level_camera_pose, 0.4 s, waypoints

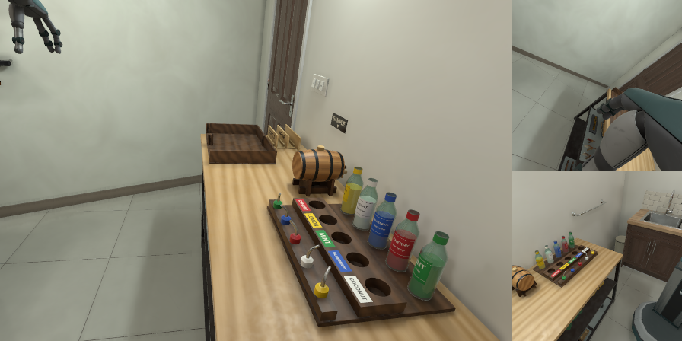R -545 58 805, 1 100 0, 6 0 100, 96, tips 15 -12 123, 21 106 124, 4 106 125. Base. Camera 540, 3 39 92, 100 -8 0
R364514451501600500506500600096t500500500i500500500m500500500 B500500500

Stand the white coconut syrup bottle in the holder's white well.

R364514452501600500506500600096 B544498442
